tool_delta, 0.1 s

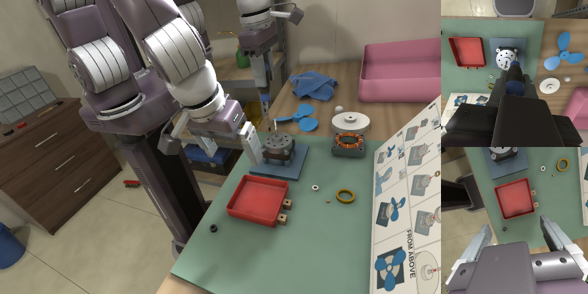R -44 283 371, 14 97 21, 84 -1 -54, 94. L 58 236 591, 0 100 0, 60 0 80, 29. Base. Camera 497, -14 57 81, 97 24 0

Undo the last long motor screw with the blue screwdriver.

R500500500 L501500500500500505471 B500500500
